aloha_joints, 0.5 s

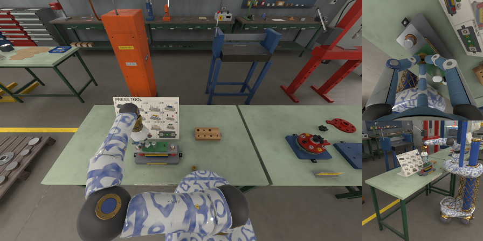R joints -102 63 -86 101 64 81 75, 353 355 1007, 0 0 -100, 32 -95 0, 12, tips 0 -15 147, 12 7 146, -12 7 146. Torso joints 583. Base. Head 0 50. Camera 16 151 1604, 65 0 -76, 0 -100 0
[-1.778, 1.107, -1.497, 1.767, 1.122, 1.415, 1.306, 0.09, 0.000, -0.015, 0.147, 0.012, 0.007, 0.146, -0.012, 0.007, 0.146, 0.583, 0.000, 0.000, 0.000, 0.001, 0.869]

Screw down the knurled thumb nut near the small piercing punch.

[-1.779, 1.238, -1.598, 1.771, 1.236, 1.530, 2.394, 0.13, 0.000, -0.016, 0.146, 0.013, 0.013, 0.148, -0.017, 0.010, 0.148, 0.583, 0.000, 0.000, 0.000, -0.001, 0.869]
